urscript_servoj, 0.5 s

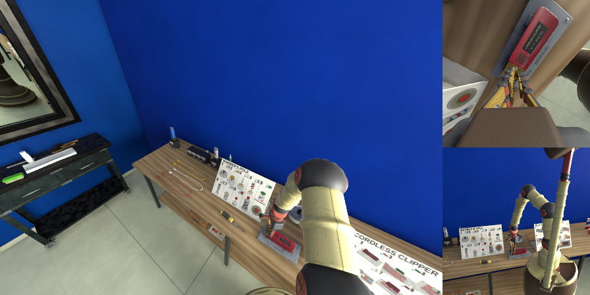R joints 24 14 48 98 1 20 75, 442 -184 69, -1 1 -100, -98 18 1, 8. Torso joints 306. Base. Camera 64 176 1014, 80 -13 -59, -16 -99 0
servoj([0.4271, 0.2475, 0.8318, 1.7182, 0.0161, 0.3499, 1.3102])
rq_move(240)
set_torso([0.306])
set_base([0.000, 0.000, 0.0000])

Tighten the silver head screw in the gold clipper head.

servoj([0.4225, 0.2372, 0.8390, 1.7338, 0.0105, 0.3341, 2.4986])
rq_move(255)
